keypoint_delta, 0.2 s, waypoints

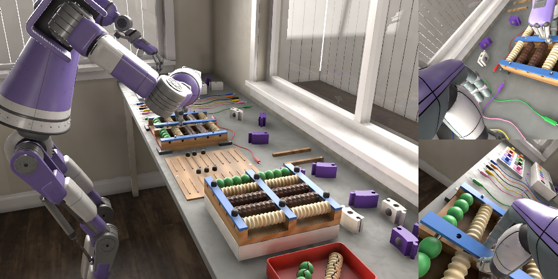R -120 553 1488, 0 100 0, -32 0 95, 7, tips 15 31 124, 16 60 126, 6 45 62, -10 43 55. L -265 415 1750, 0 100 0, -98 0 20, 61, tips 15 -9 124, 21 -85 125, 4 -85 125, -12 -85 122. Base. Camera 611, 0 39 92, 100 1 0

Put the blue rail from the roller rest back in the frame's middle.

R499502500500500507504500494t502518493i503481493m500500500r500499501 L500499500496500501504500499t500501500i500500500m500499499r500501501 B500500500
